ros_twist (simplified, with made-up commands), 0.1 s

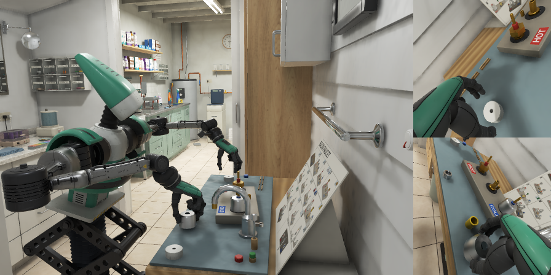R 443 -190 45, 0 0 -100, 70 71 0, 46, tips 15 15 124, 24 76 125, 7 77 125, -10 40 61, -21 40 55. L 500 322 65, 0 1 -100, -94 34 0, 65, tips 15 -7 124, 24 -87 126, 6 -86 125, -10 -40 66, -21 -39 60. Base. Camera 714 -1161 470, -20 96 -17, 98 20 -2

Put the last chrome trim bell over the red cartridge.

right_twist: {linear: {x: 0.070, y: 0.147, z: 0.154}, angular: {x: 0.01, y: 0.00, z: -0.18}}
right_gripper: {position: 0.032}
right_thumb: {thumb_x: 0.000, thumb_y: 0.000, thumb_z: 0.000}
right_index: {index_x: 0.000, index_y: 0.000, index_z: 0.000}
right_middle: {middle_x: 0.000, middle_y: 0.000, middle_z: 0.000}
right_ring: {ring_x: 0.000, ring_y: 0.010, ring_z: -0.009}
right_little: {little_x: -0.006, little_y: -0.002, little_z: -0.015}
left_twist: {linear: {x: 0.000, y: 0.000, z: 0.000}, angular: {x: 0.00, y: 0.00, z: 0.00}}
left_gripper: {position: 0.065}
left_thumb: {thumb_x: 0.000, thumb_y: 0.000, thumb_z: 0.000}
left_index: {index_x: 0.000, index_y: 0.000, index_z: 0.000}
left_middle: {middle_x: 0.000, middle_y: 0.000, middle_z: 0.000}
left_ring: {ring_x: 0.000, ring_y: 0.000, ring_z: 0.000}
left_little: {little_x: 0.000, little_y: 0.000, little_z: 0.000}
cmd_vel: {linear: {x: 0.000, y: 0.000}, angular: {z: 0.00}}
